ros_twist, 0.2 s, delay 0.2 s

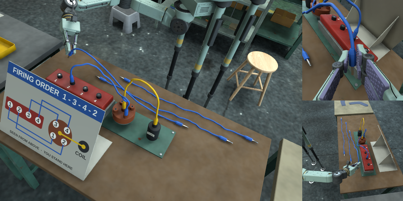R 882 135 1017, 16 90 -41, 94 0 35, 14. Base. Camera 940 1063 1742, -33 -56 -76, -92 36 13

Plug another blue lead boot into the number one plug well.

twist: {linear: {x: 0.019, y: 0.057, z: 0.070}, angular: {x: 0.59, y: 0.26, z: -0.70}}
gripper: {position: 0.000}
cmd_vel: {linear: {x: 0.000, y: 0.000}, angular: {z: 0.00}}
